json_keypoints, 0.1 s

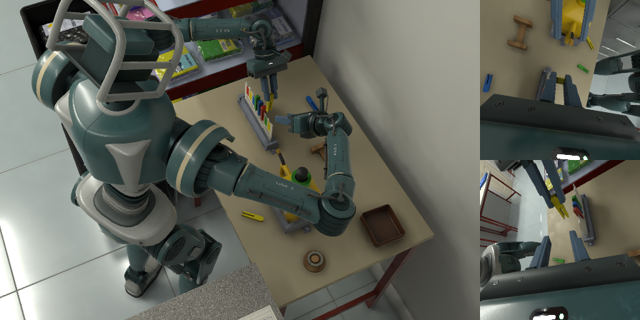R 411 -237 242, 10 80 -59, 83 -39 -39, 36. L 454 -158 245, -34 -42 -84, -88 45 13, 15. Base. Camera -467 -661 1596, 43 29 -86, 57 -82 1
{"right": {"points": [398.6, -333.3, 312.5, 387.5, -225.9, 253.2, 433.9, -247.6, 231.4]}, "left": {"points": [495.3, -107.2, 345.5, 438.6, -150.1, 247.3, 469.2, -165.8, 242.7]}, "base": [0.0, 0.0, 0.000]}

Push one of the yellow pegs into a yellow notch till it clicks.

{"right": {"points": [398.7, -332.9, 312.9, 387.6, -225.6, 253.3, 434.1, -247.4, 231.5]}, "left": {"points": [485.7, -115.1, 323.5, 446.1, -156.9, 217.7, 463.6, -166.6, 216.9]}, "base": [-0.2, 0.1, 0.000]}
